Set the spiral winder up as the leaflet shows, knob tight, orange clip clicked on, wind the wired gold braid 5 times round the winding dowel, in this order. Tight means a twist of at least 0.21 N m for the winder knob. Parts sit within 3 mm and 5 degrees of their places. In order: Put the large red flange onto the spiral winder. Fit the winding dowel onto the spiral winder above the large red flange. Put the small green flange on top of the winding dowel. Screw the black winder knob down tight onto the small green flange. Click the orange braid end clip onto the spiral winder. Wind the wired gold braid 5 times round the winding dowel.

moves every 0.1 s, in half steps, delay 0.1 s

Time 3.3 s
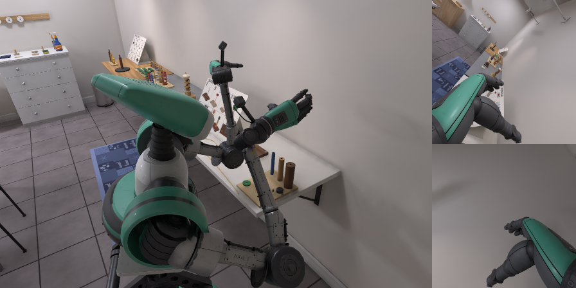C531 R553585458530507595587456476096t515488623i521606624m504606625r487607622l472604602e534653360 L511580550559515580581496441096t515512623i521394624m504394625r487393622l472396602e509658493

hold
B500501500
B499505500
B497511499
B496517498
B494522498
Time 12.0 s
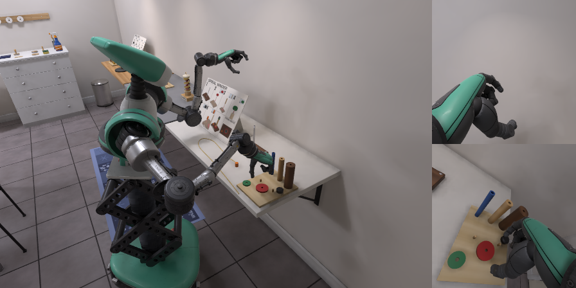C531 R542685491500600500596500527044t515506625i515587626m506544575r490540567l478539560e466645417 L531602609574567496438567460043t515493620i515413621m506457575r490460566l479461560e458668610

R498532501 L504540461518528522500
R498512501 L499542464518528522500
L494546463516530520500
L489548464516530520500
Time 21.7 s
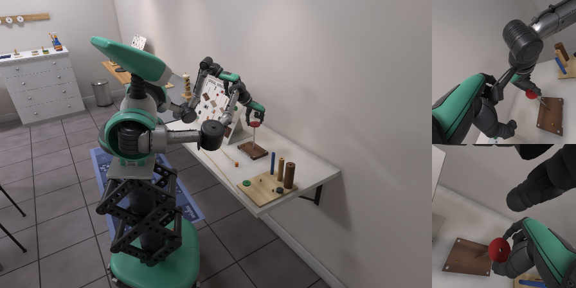C531 R544662573499600499596501528034t515512624i515577625m506545562r490543556l478542551e491630488 L522631590531595495410531532043t515493620i515413621m506457575r490460566l479461560e452667619

hold
hold
hold
R498500501
R498504501
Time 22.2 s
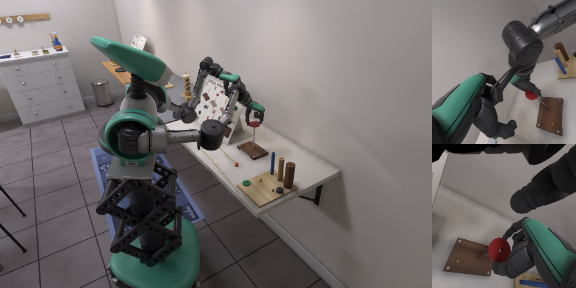C531 R544662573499600499596501528034t515512624i515577625m506545562r490543556l478542551e491631488 L522631590531595495410531532043t515493620i515413621m506457575r490460566l479461560e452667619

R500506500e503494501
R500508500e503488498
R500508500e503490498
R500506500e502490496
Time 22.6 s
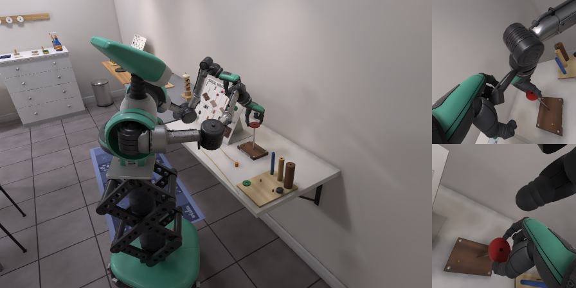C531 R544663573499600499596501528034t515512624i515577625m506545562r490543556l478542551e491629487 L522631590531595494410531532043t515493620i515413621m506457575r490460566l479461560e452667619

R500506500e503490498
R500502500
hold
hold
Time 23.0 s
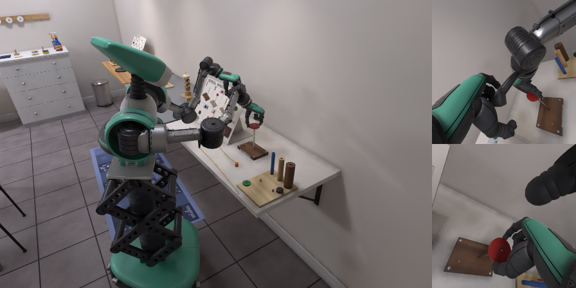C531 R544665573499600499596501528034t515512624i515577625m506545562r490543556l478542551e492628487 L522632590531595494410531532043t515493620i515413621m506457575r490460566l479461560e452667619

R499498498498500501500
hold
R500502500504500502500
R501508497509500503500
